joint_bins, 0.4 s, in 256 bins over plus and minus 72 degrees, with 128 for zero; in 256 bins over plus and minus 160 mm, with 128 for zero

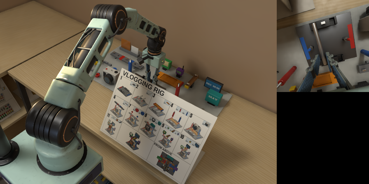R joints -16 60 -15 68 16 53 -1, 650 88 56, 0 0 -100, -1 100 0, 24. Torso joints 416. Base. Camera -199 -425 912, 60 41 -69, 61 -79 5

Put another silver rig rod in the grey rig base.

135 121 127 128 127 136 125 32 128 128 128 128
